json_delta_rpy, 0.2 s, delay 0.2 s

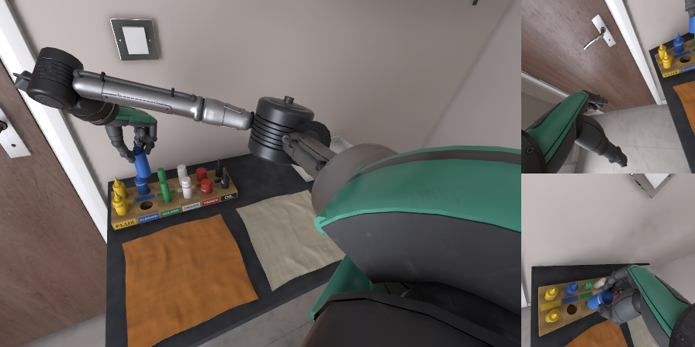R 582 -245 200, -1 -2 -100, 37 -93 1, 23, tips 16 27 124, 24 65 125, 6 65 125, -10 43 56, -22 42 51. L 461 64 192, 0 0 -100, -100 0 0, 96, tips 15 12 123, 21 -106 124, 4 -106 125, -13 -107 122, -28 -104 102. Base. Head -50 35. Camera 104 -68 523, 45 -63 -63, -76 -64 8

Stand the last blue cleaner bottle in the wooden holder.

{"right": {"position": {"x": 1.2, "y": 1.8, "z": -28.4}, "rotation": {"roll": -0.1, "pitch": 0.1, "yaw": -0.6}, "grip": 0.08}}
